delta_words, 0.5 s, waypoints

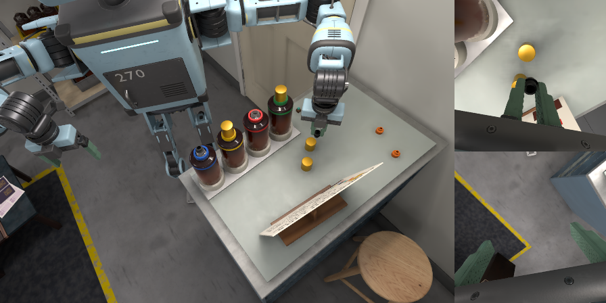R -515 624 388, 0 100 0, 99 0 13, 110. L 183 758 509, 0 100 -1, 96 0 -29, 16. Base. Camera 910, -12 85 51, 99 14 0

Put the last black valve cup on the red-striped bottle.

L left 135 up 104 away 30 tipaway 0 close 16 B500500500
